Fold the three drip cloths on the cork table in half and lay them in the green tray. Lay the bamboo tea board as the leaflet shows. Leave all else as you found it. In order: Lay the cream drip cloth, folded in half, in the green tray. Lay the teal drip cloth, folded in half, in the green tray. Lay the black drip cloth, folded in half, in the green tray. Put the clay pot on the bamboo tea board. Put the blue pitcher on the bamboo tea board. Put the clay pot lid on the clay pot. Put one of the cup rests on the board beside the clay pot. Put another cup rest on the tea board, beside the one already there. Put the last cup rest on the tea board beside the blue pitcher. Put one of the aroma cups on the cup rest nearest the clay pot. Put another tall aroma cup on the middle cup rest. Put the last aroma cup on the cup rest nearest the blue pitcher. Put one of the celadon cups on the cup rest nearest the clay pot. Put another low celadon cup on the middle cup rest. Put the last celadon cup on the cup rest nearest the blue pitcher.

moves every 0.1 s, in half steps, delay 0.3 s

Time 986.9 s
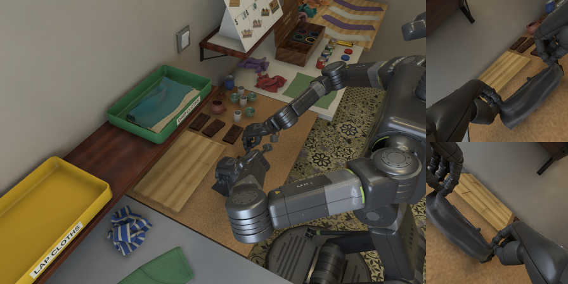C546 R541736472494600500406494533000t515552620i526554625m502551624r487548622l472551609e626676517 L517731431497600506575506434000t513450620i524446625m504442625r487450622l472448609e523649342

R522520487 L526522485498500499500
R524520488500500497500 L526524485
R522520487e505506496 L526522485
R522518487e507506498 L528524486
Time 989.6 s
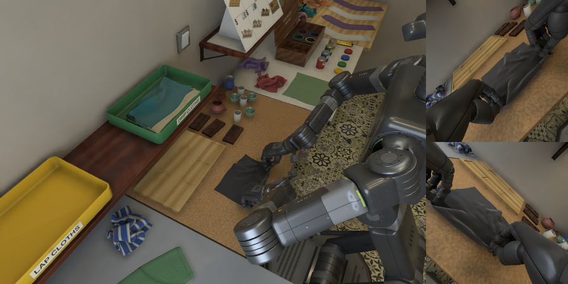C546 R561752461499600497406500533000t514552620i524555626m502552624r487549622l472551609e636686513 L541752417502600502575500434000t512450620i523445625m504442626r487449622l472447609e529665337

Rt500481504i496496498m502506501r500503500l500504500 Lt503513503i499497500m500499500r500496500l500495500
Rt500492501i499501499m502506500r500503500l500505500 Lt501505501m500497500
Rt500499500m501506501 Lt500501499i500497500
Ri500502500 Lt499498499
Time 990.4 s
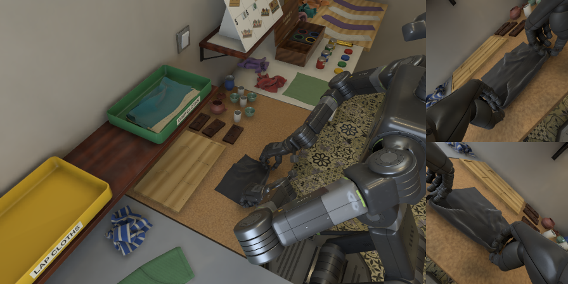C546 R561752461499600497406500533012t515533625i520559625m505561626r487559622l472562609e636686513 L541752417502600502575500434010t515466624i521441625m504441625r487440622l472438609e529665337

Rt500497501i500504500m500503500r500503500l500504500 L502496501t500503500i500497500m500497500r500497500l500498500
Rt500497500 Lt500504500i500497500m500497500r500497500l500497500
R502494501502500501500t500496500i500504500m499503500r500504500l500504500 L500494500502500501500t500503500
R499482502502500504500t500496500i500505500m499503500r500504500l500504500e498492506 L497484500504500505500t500504500i500496500m500496500r500496500l500496500
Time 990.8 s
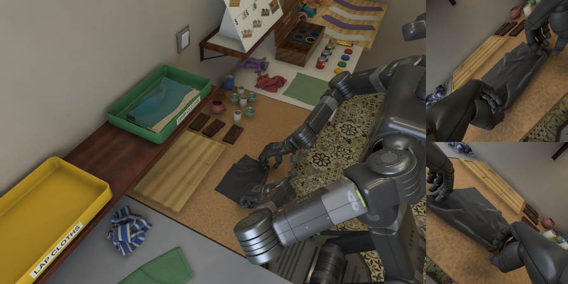C546 R561751461499600497406500533019t515531624i520564625m505566626r487563622l472564609e636686513 L541752417502600502575500434015t515468624i521438625m504438625r487438622l472435609e529665337

R495472504504500508500t500497500m499503499e498488509 L496472502505500506500i500497500r500497500
R492468504504500511500t500496500r500504500l500504500 L494468505507500508500t500505500i500495500m500495500r500495500l500495500
R491472506503500510500m500501500 L491472506507500508500t500502500i500498500m500498500r500498500l501498500
R488478509503500510500m500499501 L490478507507500508500t500503500i500497500m500497500r500498500l501497500
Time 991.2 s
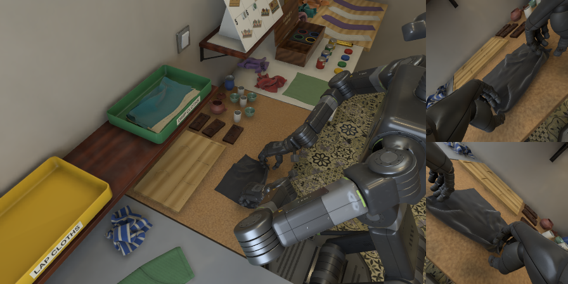C546 R561750461497600498406498533028t515527625i521569625m504570626r487568622l472570609e635686514 L541750417500600503575503434024t515472624i521434625m504434625r487433622l472431609e529665336

R482484511503500510500 L487484508507500508500r500499500
R478490513503500510500t500499500m500499500 L484490511507500508500l500499500
R473492512503500510500 L483492512505498506500
R473494512502500507500 L485494514505498506500
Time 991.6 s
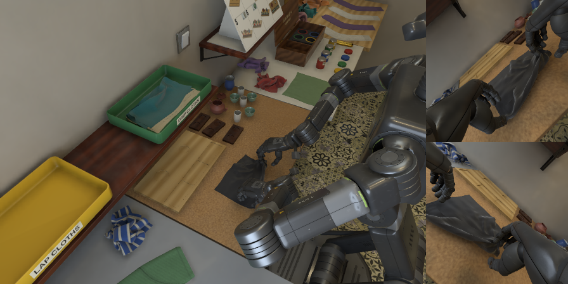C546 R558745462491600501406491533032t515524625i521571625m504571626r487571622l472573609e636684515 L538745419495600508575509434031t515476624i521430625m504430625r487430622l473428609e529664335

R476496512502500507500m500501500r500501500l501501500 L486494512505500506500r500499500
R482496511 L491498508l500499500e498498506
R487498508502500504500 L492498507503500502500e496496505
R492498504
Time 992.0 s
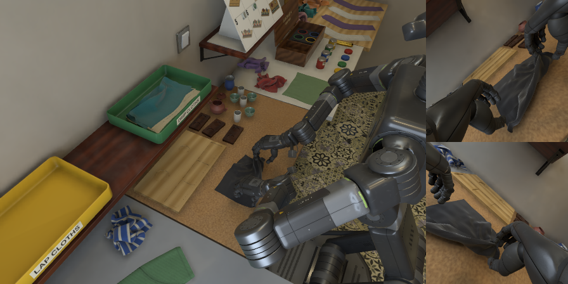C546 R553744465485599502407486533032t515523625i521571625m504570625r487571622l472573609e635684515 L535744421490599512575515435033t515477624i521429625m504429625r487429622l473427610e529664335

L499498502
hold
hold
hold
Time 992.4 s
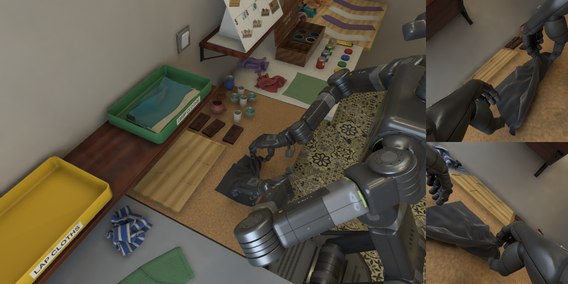C546 R550743466483599503407483533033t515523625i521571625m504571625r487572622l473574609e634684514 L533744422489598513575517436033t515477624i521429625m504429625r487428622l473426610e529664335

R504502501498498499500 L502498504500504500500
R507508498498496496500 L502498507500508500500
R512512497498492493500 L504496515500514500500
R515514494498490493500 L506496519501518498500l500501500
R519514494498490493500 L508496523501518498500
R520514493498490493500e500492507 L509498524501516498500t501499500r500501500
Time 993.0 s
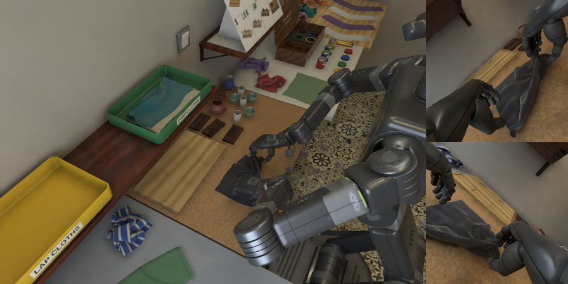C546 R551745466485599502406485531033t515523625i521571625m504571625r487572622l473574609e634684515 L534743423489598514572517433033t515477624i521429625m504429625r487428622l473426610e529663335

R522512491499492492500 L511500526501514498500t501500500i500501500m500501500
R520508493499492492500 L509500524501512498500i499500500m501500500
R522508491498490493500 L509500524503512500500i500501500m500501500
R522506491498490493500 L510498527503512500500i500499500m500499500l500501500e493494522
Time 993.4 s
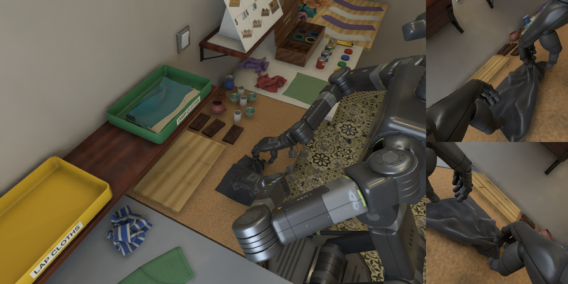C546 R554748465490599500404490525033t515523625i521571625m504571625r487572622l473574609e635683516 L535743428492598516564517425032t515477624i521429625m504429625r487429622l473427610e528662337

R523506490499492494500 L511500526501512498500t500495499i500502500m500501500e494494525
R523504490499492494500 L510498527501510498500t500499500i500501500r500501500
R524504491498492496500 L511500526501510498500t500496500i500502500
R522502491498492496500 L509498524501508498500t500492498i500504499m500503499
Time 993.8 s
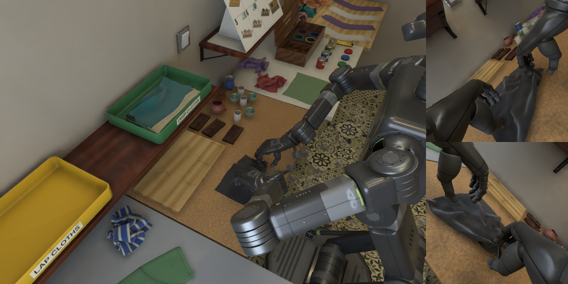C546 R559749463495600498402495519033t515523625i521571625m504571625r487572622l473574609e636682517 L537744433494598517558518420032t515477624i521430625m504429625r487429622l473428610e527662341

R522502491500494497500 L509498522500508500500t500501500i500500501m500501500
R519502492501494496500 L508498519500506500500i500499500
R515500494500496497500 L506500515500506500500
R510498497500496497500 L506500509
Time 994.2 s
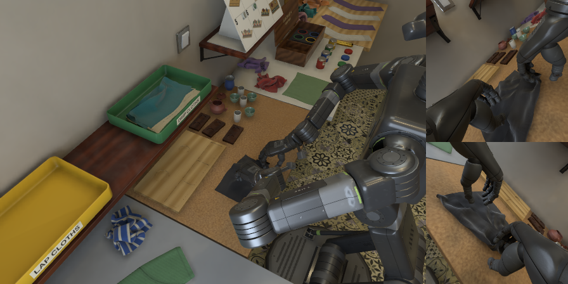C546 R563750461498600497401498514033t515523625i521571625m504571625r487572622l473574609e637681518 L539744438497598518553517417023t515470623i521433625m504432625r487430622l473428610e526662345

R507498498 L504498505
hold
hold
hold
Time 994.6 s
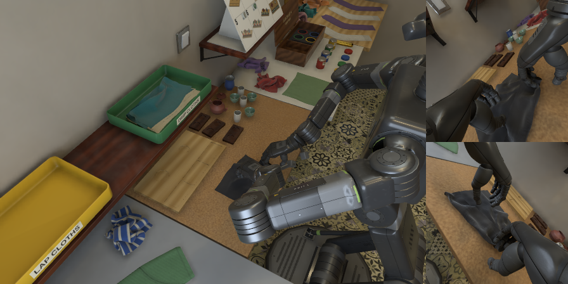C546 R566751460500600497401500511033t515523625i521571625m504571625r487572622l473574609e638681518 L540744441497598518550517415029t515475624i521431625m504432625r487430622l473428610e525662348

L506500502500502500500
L510504507
L516508512500504500500
L516508515500506500500
L518510516500506500500
L516512512500506500500
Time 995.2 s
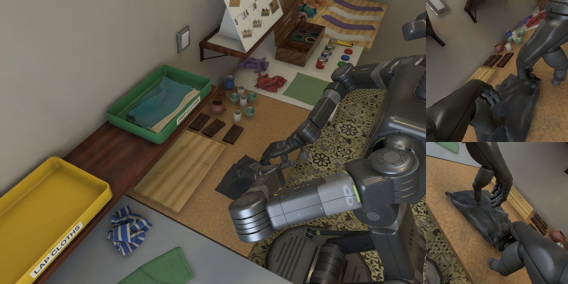C546 R566751460500600497401500511033t515523625i521571625m504571625r487572622l473574609e638681519 L540744442497598518549517415029t515475624i521431625m504432625r487430622l473428610e526663349

L512514507502506501500e503510512
L508516503502506501500e501506508
L503518502
L503518500
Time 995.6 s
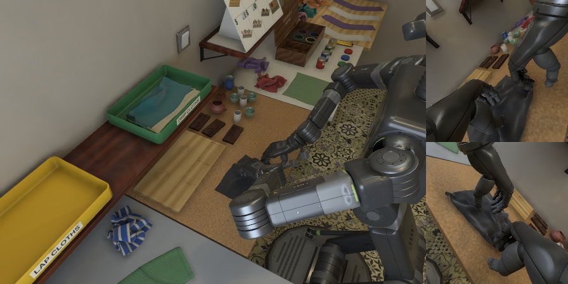C546 R566751460500600497401500511033t515523625i521571625m504571625r487572622l473574609e638681519 L543747445498598518546517413029t515475624i521431625m504432625r487430622l473428610e526665352

L501518498
L500516500
L500514500
L500508500
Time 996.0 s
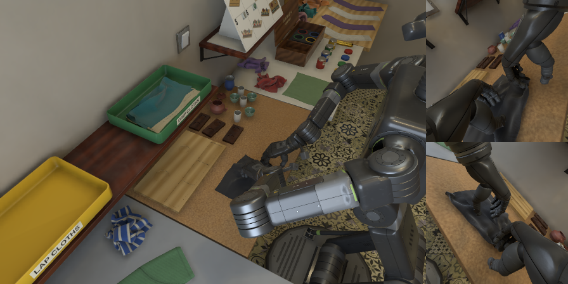C546 R566751460500600497401500511033t515523625i521571625m504571625r487572622l473574609e638681519 L544750445498598519544518412029t515475624i521431625m504432625r487430622l473428610e527667353

L501508498r500502500l500502500
Lt501496500i500502500m500501500r500506500l500506500
L500508500t501492499i500504500m500502500
Lt501490498i500505499m500503499
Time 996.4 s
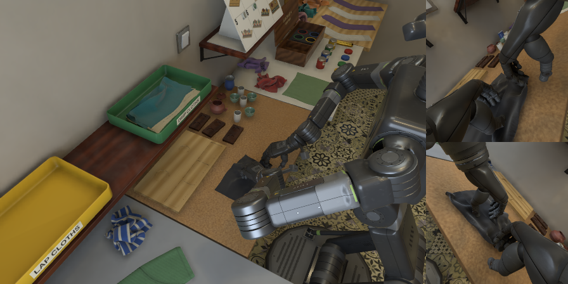C546 R566751460500600497401500511033t515523625i521571625m504571625r487572622l473574609e638681519 L544752445498598519544518412029t515475624i521431625m504432625r487430622l473428610e527668353

Lt500502501i500498500m500499500r500496500l500496500
Lt500507502
Lt500509502
Lt500509502
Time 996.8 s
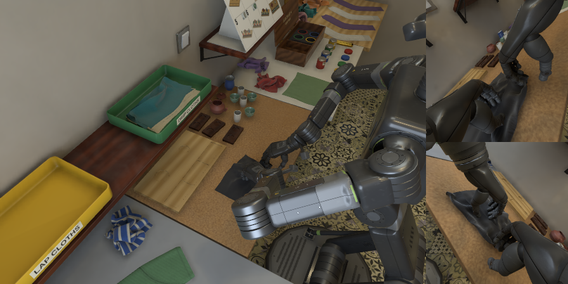C546 R566751460500600497401500511033t515523625i521571625m504571625r487572622l473574609e638681519 L545753445498598518544517412021t515470623i521435625m504433625r487436622l472434610e527668353

R503496502 Lt500510502
R504492505500502503500 Lt500510502
R506488509 Lt500510501
R506486512500502503500 Lt500511501
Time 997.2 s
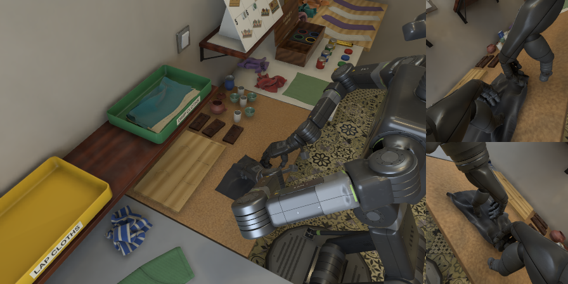C546 R566751460500600497401500511033t515523625i521571625m504571625r487572622l473574609e638681519 L544753446498598519544518412025t515471623i521431625m504432625r487431622l472429610e528668353

R506484512500502503500
R506484512500504503500 Lt500512502
R506486512
R506488515500504500500 Lt500512502
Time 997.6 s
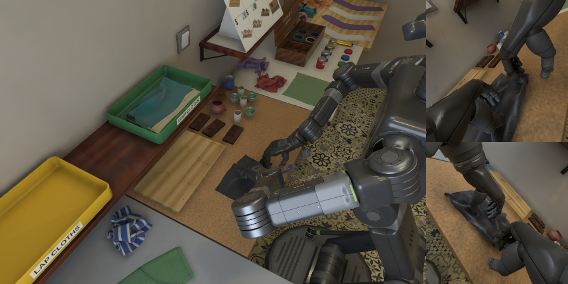C546 R567749462498600498401499512033t515523625i521571625m504571625r487572622l473574609e640680520 L544753446498598519544518412026t515472623i521431625m504432625r487431622l472429610e527668354

R506488512500504500500 Lt500513502
R506488515500504503500
R505488514500504503500 Lt500513502
R506488512500504503500e508488509 Lt500513502
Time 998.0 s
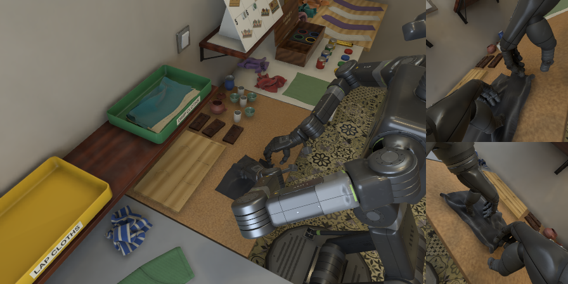C546 R568746464497600498401497514033t515523625i521571625m504571625r487572622l473574609e643678521 L544753446498598519544518412027t515473624i521431625m504432625r487431622l472429610e527668354

R506486512 Lt500514502
R506486512502504501500
R504488511 Lt499514502
R504492508
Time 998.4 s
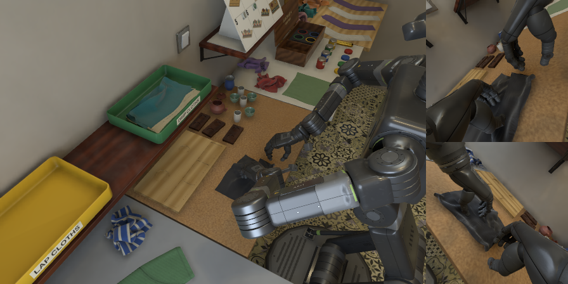C546 R569744467496600498402496517033t515523625i521571625m504571625r487572622l473574609e645677523 L544752446498598519544518412028t515474624i521431625m504432625r487431622l472429610e527668354

R502494507500502500500
R500494503
hold
hold
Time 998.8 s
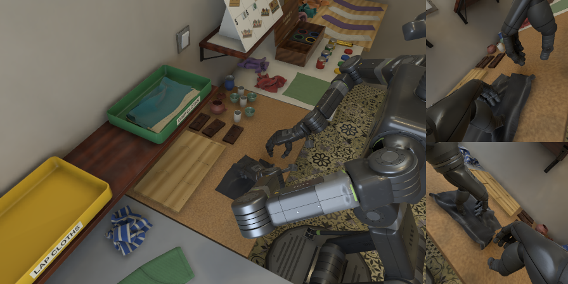C546 R570742470495600498402495519033t515523625i521571625m504571625r487572622l473574609e647675524 L544752446498598519544518412028t515474625i521431625m504432625r487431622l472429610e527668354

hold
Lt499515500
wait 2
R500500497
hold
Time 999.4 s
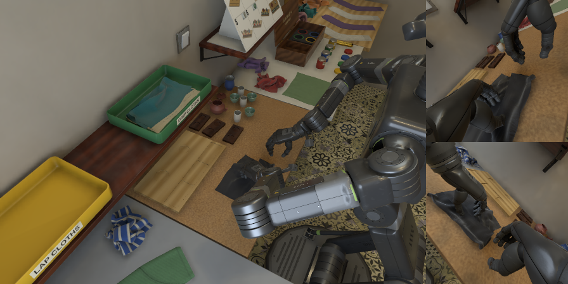C546 R570742470495600498402495519033t515523625i521571625m504571625r487572622l473574609e647675524 L544752446498598519544518412029t515475625i521431625m504432625r487431622l472429610e527668354

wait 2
R494496498500502503500 L503502492
R487496498501502506500t500499500 L503492492t500512501
R478496496501504508500 L502480494
R475496496503504510500 L501472496t500502500l500501500
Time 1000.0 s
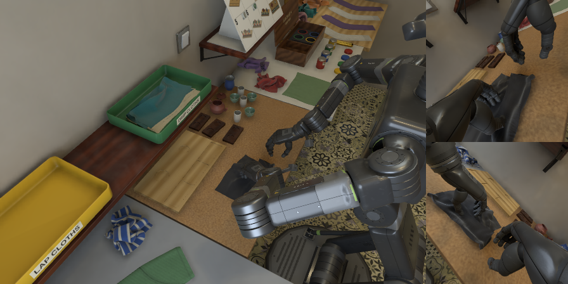C546 R570742470495600498402495519033t515523625i521571625m504571625r487572622l473574609e647675524 L544752446498598519544518412030t515476624i521431625m504432625r487431622l472429610e527668354

R472496497503506510500 L500472497500496500500t501487499i500502500m500501500r500505500l500505500
R471498498503506510500i500501500m500501500l500501500 L498478493502492501500t500491499i500498500m500497500r500497500l500498500
R472500497502504507500 L495482486503488502500t500494499i500501500m500501500r500500499l500499500e498496489
R472500497502504507500t500499500r501501500 L491486478503486502500i500497500m500497500r500495499l500494500e502500481
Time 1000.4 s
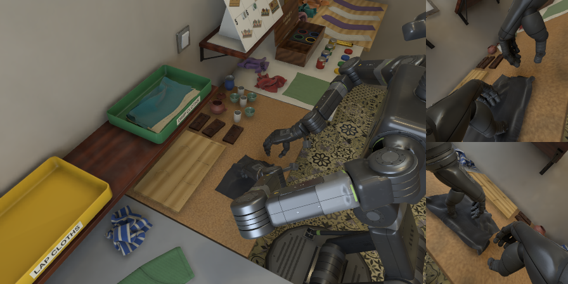C546 R566741470490600499403491522034t515522624i521571625m504571625r487572622l473574609e646677523 L544749445498598519544517412041t515487625i521431625m504432625r487431622l472429610e527667353

R475500496502504507500 L490488473503486502500e504502475
R475500496502504507500 L488492466503484502500i500497500m500497500r500496500
R477502498501504506500 L487494460502484504500
R477502498501504506500l500501500 L487496460502484504500t500501500m500499500
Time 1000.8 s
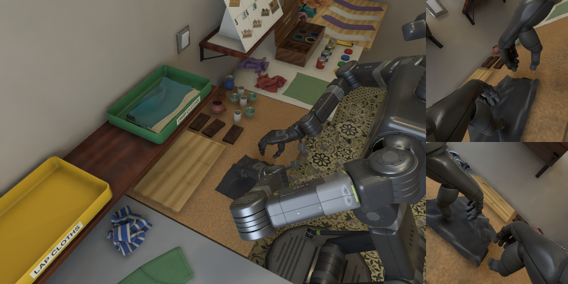C546 R560742470485599501404485524035t515522624i521572625m504572625r487572622l473574609e643679521 L543746443496598520550519415032t515478624i521431625m504431625r487431621l472428610e526665350

R477502498502504507500 L488496463502484504500
R477502498502504507500e483508490 L488498466502484504500
R477504498502504507500e481506488 L488500463502484504500
R474504498502504507500 L489504462502484504500
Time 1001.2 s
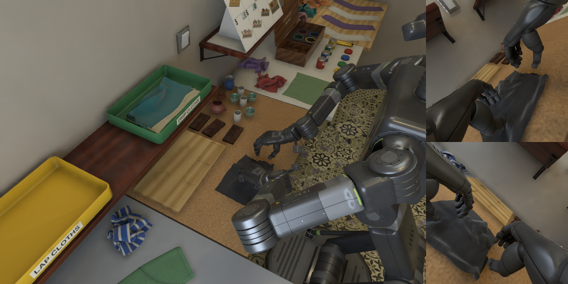C546 R555742469481598503406481527035t515522624i521572625m504572625r488573622l473574609e640682518 L540745436491597521558522422035t515478624i521428625m504428625r487427621l472426610e528667343

R477506498501504506500 L488506463502484504500
R480508497501504506500 L490506467501484506500e508506483
R486510499501506506500 L491506476501484506500
R491512498501504506500 L496508485502486504500
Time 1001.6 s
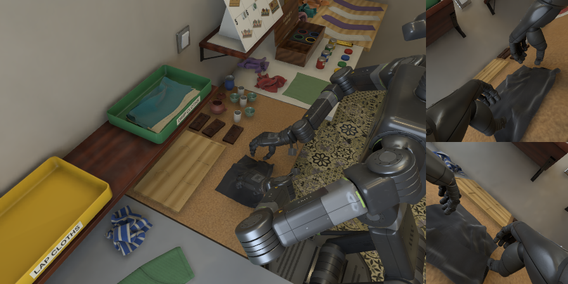C546 R550743469477597505407477529035t515522624i521572625m504572625r488573622l473575609e637683516 L538745429487597521566524429036t515479624i521428625m504428625r487427621l472426610e530668337

R497516500502502504500 L500514493500492503500
R500522500 L501518498
R501526498 L500520500
R501526498 L500520500
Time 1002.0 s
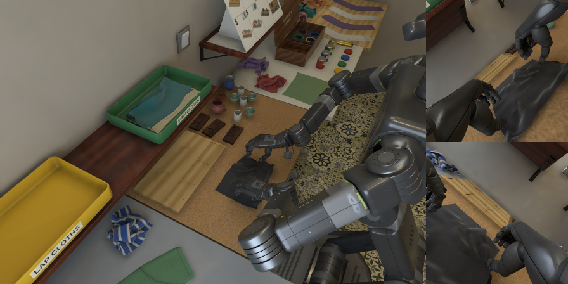C546 R546745469474596506409473532035t515522624i521572625m504572625r488573622l473575609e635686513 L536746424482596520572527436036t515479624i521428625m504428625r487427621l472426610e532670335

R502520501 L500516500
R500514500 L503514500
hold
R502506501 Lt500500501
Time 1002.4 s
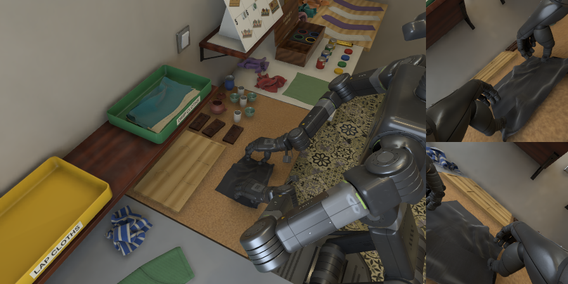C546 R546750469473596507409472532035t515522624i521572625m504572625r488573622l473575609e636688511 L535750423481596520573528437036t515479624i521428625m504428625r487427621l472426610e533672335

Rt501499500 Lt501502501
hold
Rt502498500 L499504502t501503501
L498504503
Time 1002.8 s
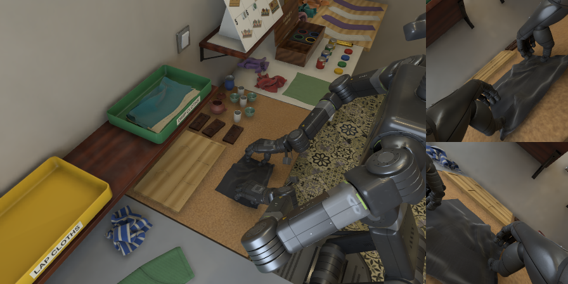C546 R546752468473596507409472532035t514522624i521572625m504572625r488573622l473575609e636689511 L536752423481596520573528437034t514477624i521428625m504428625r487427621l472426610e533673336

R499504502 L495504504t501503501
R498504503t502498501 L491506506t502503501
R495504504 L486506509
R494504505t502498501 L482506511e494498511
R491504506t502498501 L479508512e495498514
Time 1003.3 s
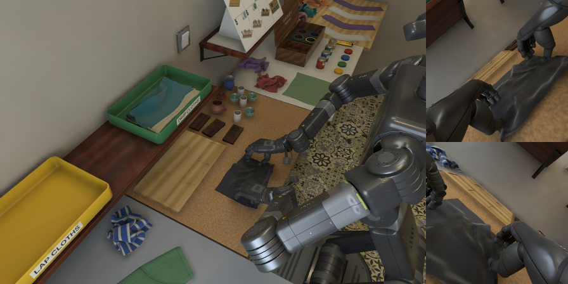C546 R546752468473596507409472532035t514522624i521572625m504572625r488573622l473575609e636689511 L535751424481596520573527437036t514479624i521428625m504428625r487427621l472426610e533673336

R490506507 L477508510t502498500
R490506507 L477508510t501496500
R490506507t502501500 L477508510
R490508507t501503500 L477508510t500495499
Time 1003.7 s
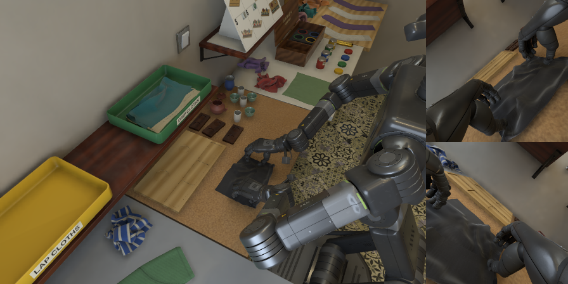C546 R545751469473596506409472532038t515519625i521572625m504572625r488573622l473575609e635688511 L533751426481596520573527437040t515483625i521428625m504428625r487427621l472426610e532672337

R490508507 L477508510t500495499
R491508508t501504500 L477508510
R491508508t500504499 L479506512t499497500
R491508508t500505499 L479504512
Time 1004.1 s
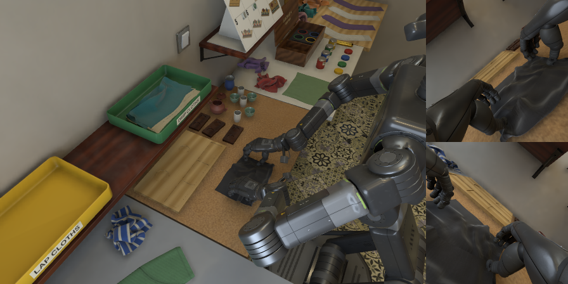C546 R544751469473596506409473532039t516518625i521572625m504572625r488573622l473575609e634688511 L529751427482596520573527437037t516480625i521428625m504428625r487427621l472426610e531671339

R491506508 L479504512
R491506508t499503500 L479504512t498500500
R492504507e493496500 L480504510e496496512
R492504507t498501500 L480504510
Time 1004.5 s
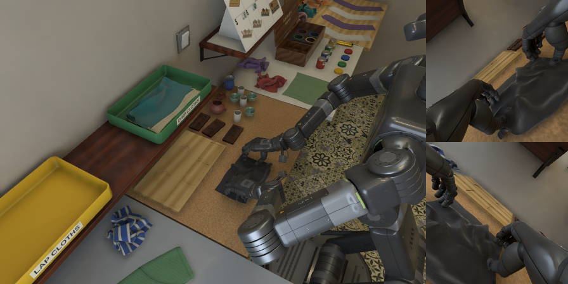C546 R542752470473596506409473532036t516521624i521572625m504572625r488573622l473575609e634688511 L526752429481596520573527437034t516477624i521428625m504428625r487427621l472426610e531671340

R492504507 L480504510
R491504506t498500500 L480504510t499501500
R492504507 L481504508
R492504507t498499500 L484504508t499501501
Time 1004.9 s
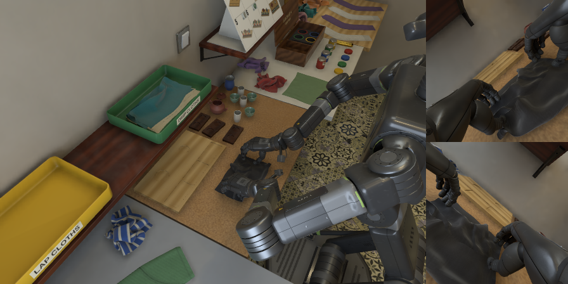C546 R541752471473596506409473532034t516523624i521572625m504572625r488573622l473575609e633687511 L523752432481596520573527437035t515478624i521428625m504428625r487427621l472426610e530670342

L485504506
R496504505 L488506506
L490506503
hold
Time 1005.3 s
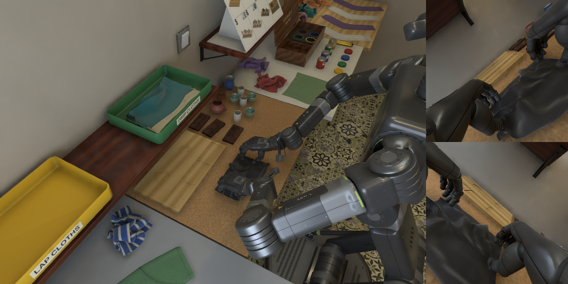C546 R540752472473596506409473532035t515522624i521572625m504572625r488573622l473575609e632687511 L520751433481596520573527437037t515480624i521428625m504428625r487427621l472426610e530670343

Rt499499501 Lt500497499
hold
hold
R498506506
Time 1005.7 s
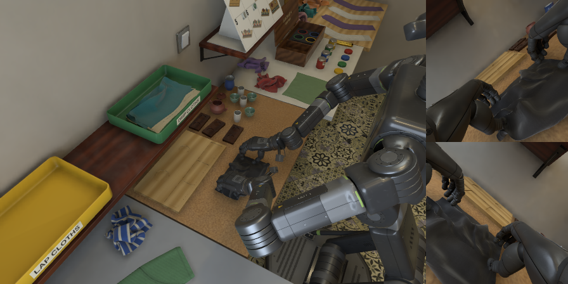C546 R540752472473596506409472532035t515521624i521572625m504572625r488573622l473575609e632687511 L519751434482596520573527437038t515481625i521428625m504428625r487427621l472426610e529670343

Rt499500500
R499506504501502498500
R499508504500502497500
R498508506498502493500 L499504502500502500500
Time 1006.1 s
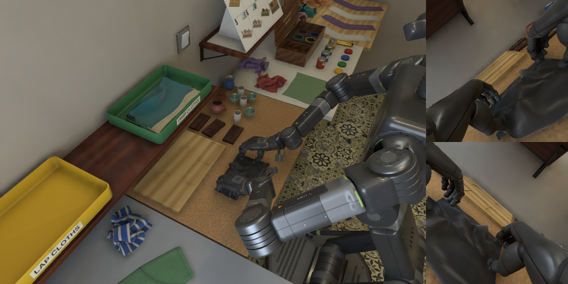C546 R540751472473596506409473532036t515520625i521572625m504572625r488573622l473575609e632687511 L519752434481596520573527437036t515478624i521428625m504428625r487427621l472426610e530670343

R498510506496504489500 L499504502498504499500t500499501
R495510506495506486500 L499506502498506499500t500500501
R496510505496506485500t499501500 L499506502498506499500t501500501
R496512505495504484500 L500506500498506499500
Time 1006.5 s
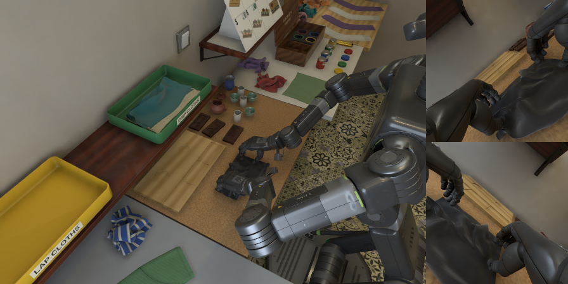C546 R539752472476597505409476533036t515521625i521572625m504572625r488573622l473575609e631687511 L519752434482596520572527436035t514478624i521428625m504428625r487427621l472426610e530670343

R496512505495504484500 L500506500498506499500
R498510506495506484500 L503506500498506499500
R499510504495506484500 L503506500t502502500
R499508504495504486500t500498500i500503500m500503500r500503500l500503500 L504506498498504499500
